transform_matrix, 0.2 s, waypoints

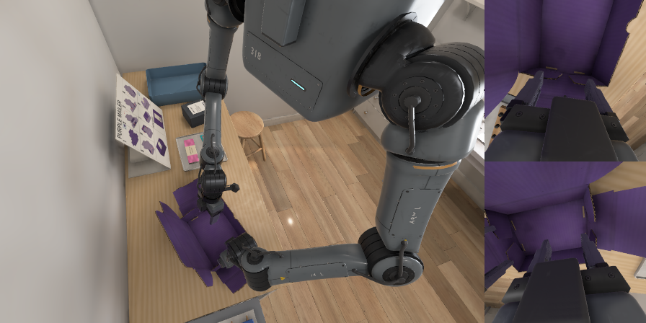R 286 -19 118, 16 0 -99, -2 -100 -1, 60. L 294 146 86, 0 -20 -98, -100 3 0, 83. Base. Camera 423 295 930, -38 -44 -81, -80 60 6
right matrix: 0.987 -0.023 0.156 0.286 -0.024 -1.000 0.002 -0.019 0.156 -0.005 -0.988 0.118; gripper: 0.060
left matrix: -0.030 -1.000 -0.002 0.294 -0.980 0.029 -0.197 0.146 0.197 -0.004 -0.980 0.086; gripper: 0.083
base: 0.000 0.000 0.000

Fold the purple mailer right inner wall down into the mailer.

right matrix: 0.976 -0.023 0.218 0.288 -0.022 -1.000 -0.005 -0.064 0.218 0.000 -0.976 0.138
left matrix: -0.019 -1.000 -0.012 0.294 -0.981 0.021 -0.193 0.145 0.193 0.008 -0.981 0.080
